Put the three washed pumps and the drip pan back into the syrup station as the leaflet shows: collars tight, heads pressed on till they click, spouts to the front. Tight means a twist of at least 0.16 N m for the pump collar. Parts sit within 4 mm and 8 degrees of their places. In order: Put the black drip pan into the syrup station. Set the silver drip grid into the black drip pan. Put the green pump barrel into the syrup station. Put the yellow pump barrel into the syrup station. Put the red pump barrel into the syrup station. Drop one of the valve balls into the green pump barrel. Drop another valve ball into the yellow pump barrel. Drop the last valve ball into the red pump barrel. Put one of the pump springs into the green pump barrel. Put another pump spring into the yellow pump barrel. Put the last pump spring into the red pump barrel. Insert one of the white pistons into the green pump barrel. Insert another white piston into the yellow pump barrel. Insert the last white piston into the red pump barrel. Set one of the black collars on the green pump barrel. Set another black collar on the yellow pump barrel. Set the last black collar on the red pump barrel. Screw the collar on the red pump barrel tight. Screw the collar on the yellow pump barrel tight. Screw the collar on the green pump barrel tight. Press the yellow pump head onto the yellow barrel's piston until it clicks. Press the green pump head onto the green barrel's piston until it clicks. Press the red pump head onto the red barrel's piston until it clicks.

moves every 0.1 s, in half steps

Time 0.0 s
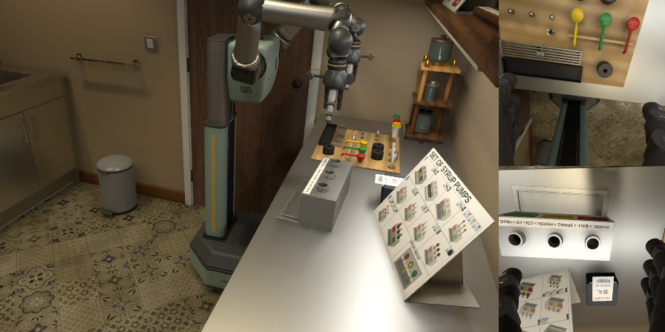C526 R571611576499600501527499596126t500425645i523574647m500574647r477574647e501533606 L611612687500600500475500403126t500576645i523426647m500426647r477426647e580530759

R498498502 L498498502
L497506508500496500500t500496500i500504500m500504500r500504500
L494516515500488500500t500493500i500508500m500508500r500508500
L489528524500480500500t500490500i500510500m500510500r500510500
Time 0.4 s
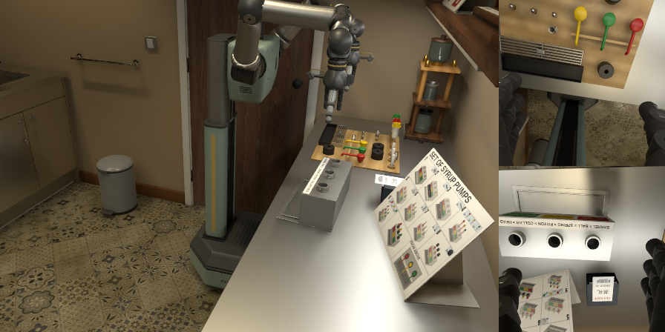C526 R571612576499600501527499596126t500425645i523574647m500574647r477574647e501533606 L610615689500600500481500402121t500571645i523432647m500432647r477432647e581530761

L486540532500472500500t500489500i500510500m500510500r500510500
L485548538500466500500t500491500i500510500m500510500r500510500
L483554541500462500500t500492500i500510500m500510500r500510500
L483554541500462500500t500494500i500511500m500511500r500511500
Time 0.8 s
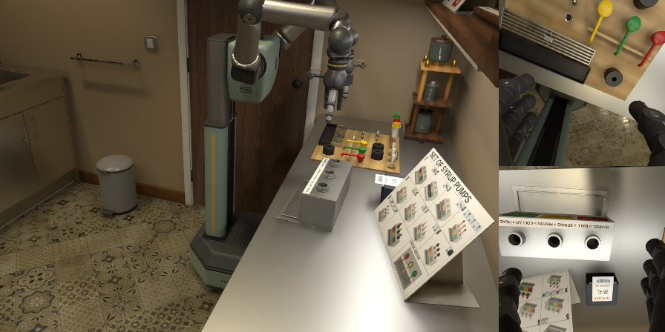C526 R571611576499600501527499596126t500425645i523574647m500574647r477574647e501533606 L607626696500600500507500400098t500560646i523445647m500445647r477445647e589535768

L483554541500464500500t500494500i500511500m500511500r500511500
L483554541500464500500t500493500i500511500m500511500r500511500
L483554541500462500500t500492499i500511500m500511500r500511500
L483554541500462500500t500491499i500512500m500512500r500512500
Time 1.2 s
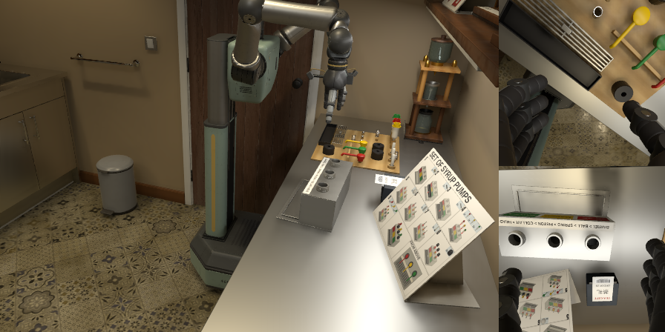C526 R571611576499600501527499596126t500425645i523574647m500574647r477574647e501533606 L604638705500600500534500406077t500553645i523458647m500458647r477458647e596542776

L483552541500462500500t500491500i500512500m500512500r500512500e522528525
L484554543500462500500t500490500i500512500m500512500r500512500e520528526
L483554541500462500500t500490500i500512500m500512500r500512500e521530523
L485554540500462500500t500490500i500507500m500507500r500507500
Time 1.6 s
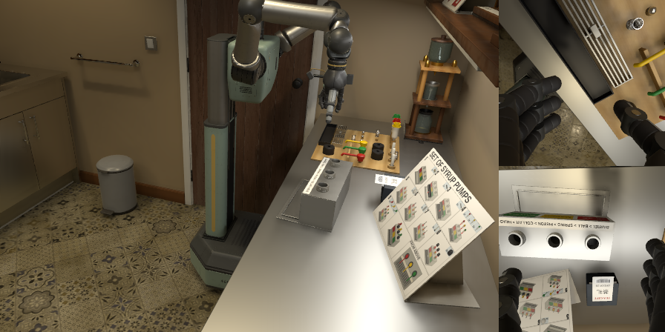C526 R571611576499600501527499596126t500425645i523574647m500574647r477574647e501533606 L601650713500600500560500420053t500542645i523472647m500472647r477472647e600548782

L485554538500464500500t500490500i500506500m500506500r500506500
R499498504 L485556538500464500500t500489500i500504500m500504500r500504500
L487556536500462500500t500488500
L486558534500462500500t500498500
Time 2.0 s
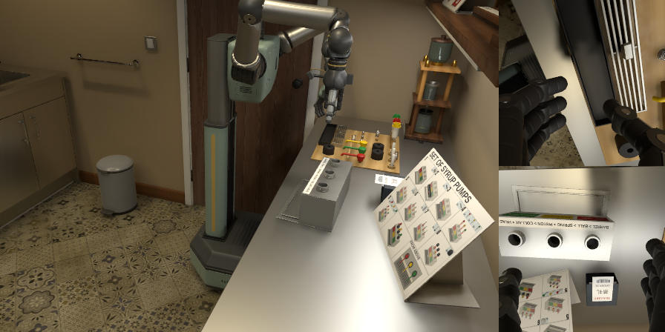C526 R571611576499600501527499596126t500425645i523574647m500574647r477574647e501533606 L598663721500600500580500440037t500531645i523476647m500476647r477476647e605556786

L486560532500462500500t500488497i500508498m500508498r500508498
L489558526500464500500t500497500i500501500m500501500r500501500e517536504
L491556521500468500500t500495500i500499500m500499500r500499500
L494546513500476500500
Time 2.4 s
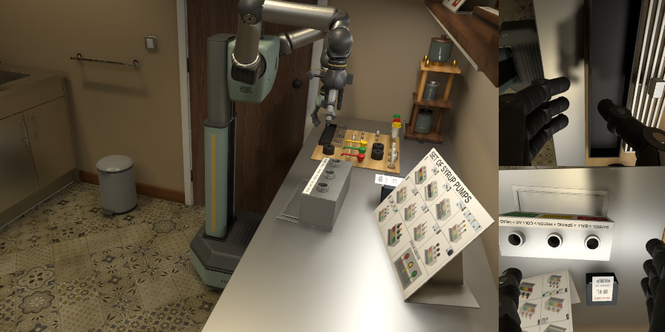C526 R571611576499600501527499596126t500425645i523574647m500574647r477574647e501533606 L596676726500600500593500462030t500526645i523478646m500478646r477478646e609565788

L497536506500484500500
L498522502500490498500
L498508502
hold
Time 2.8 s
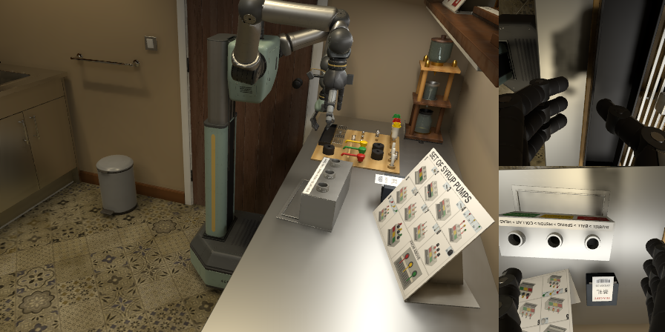C526 R571611576499600501527499596126t500425645i523574647m500574647r477574647e501533606 L596680726501600500595500468030t500525645i523477647m500477647r477477647e610569786

hold
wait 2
L499498504
L499496504
hold
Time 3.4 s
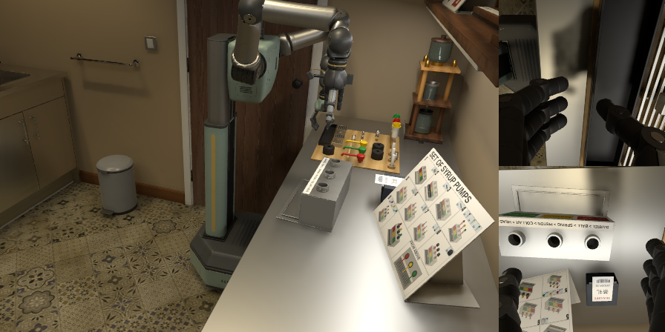C526 R571611576499600501527499596126t500425645i523574647m500574647r477574647e501533606 L596680726501600500595500468030t500525645i523477647m500477647r477477647e610569787

hold
hold
L502500500
L507502495500498500500
L509506495
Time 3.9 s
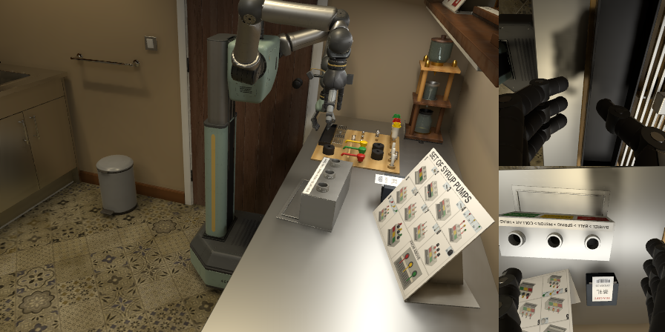C526 R571611576499600501527499596126t500425645i523574647m500574647r477574647e501533606 L597680725500600500595500469030t500525645i523477647m500477647r477477647e610569786

L507510495498498500500t500498500i500502500m500502500r500502500
L504512497498498500500t500495500i500505500m500505500r500505500
L500514502t500495500
L498516502t500495500i500505500m500505500r500505500
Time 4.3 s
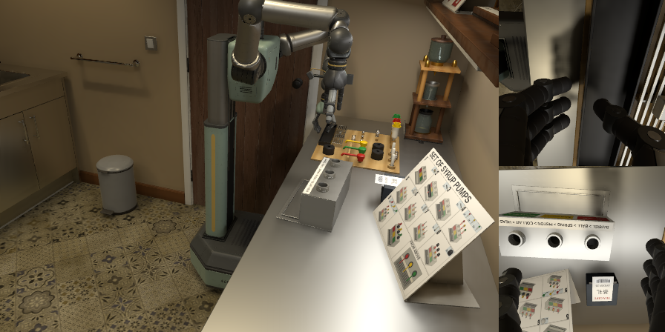C526 R571611576499600501527499596126t500425645i523574647m500574647r477574647e501533606 L598683725500600500595500470022t500521645i523481647m500481647r477481647e611571786

L498516502500500500500t500495500i500505500m500505500r500505500
L500510502t500495500i500505500m500505500r500505500
L498504502t500495500i500505500m500505500r500505500
Lt500495500i500505500m500505500r500505500
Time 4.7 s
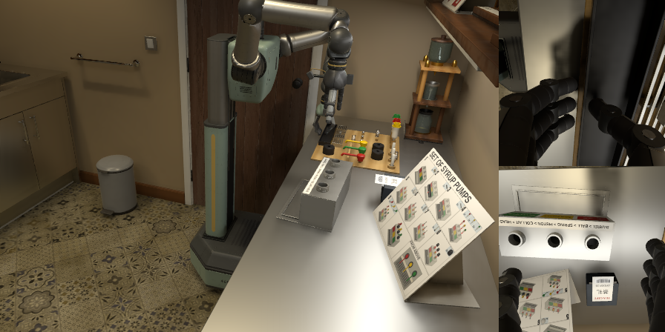C526 R571611576499600501527499596126t500425645i523574647m500574647r477574647e501533606 L598686725500600500595500470011t500516645i523487647m500487647r477487647e612573785

Lt500495500i500505500m500505500r500505500
Lt500495500i500505500m500505500r500505500
Lt500495500i500505500m500505500r500505500
Lt500495500i500505500m500505500r500505500
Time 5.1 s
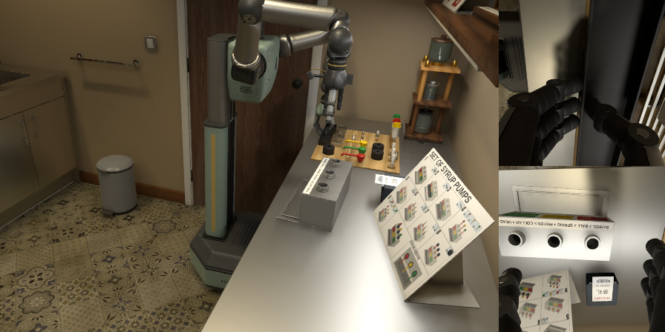C526 R571611576499600501527499596126t500425645i523574647m500574647r477574647e501533606 L598685725500600500595500470001t500511645i523492647m500492647r477492647e612573785

Lt500499500i500502500m500502500r500502500
Lt500493496i500503498m500503498r500503498
Lt500486492i500507496m500507496r500507496
Lt500481489i500509495m500509495r500509495
Lt500483491
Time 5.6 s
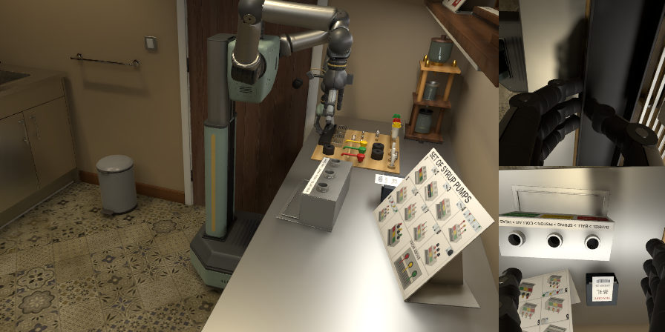C526 R571611576499600501527499596126t500425645i523574647m500574647r477574647e501533606 L598686725500600500595500470000t500509644i523493646m500493646r477493646e612573785

Lr500509496
hold
L498496502
L500482502
L500466502
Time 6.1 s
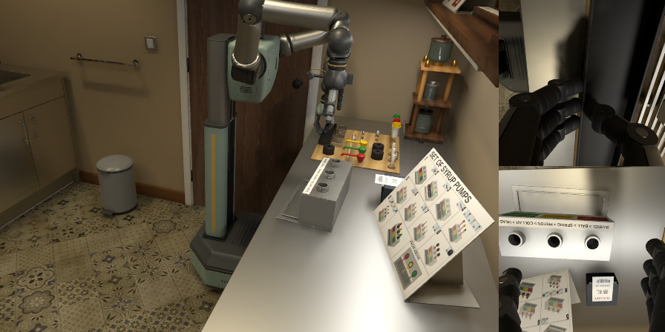C526 R571611576499600501527499596126t500425645i523574647m500574647r477574647e501533606 L598684725500600500595500470000t500509644i523493646m500493646r477493646e611572785

L498450502e487462510
L498438502
L498440502
L498452502
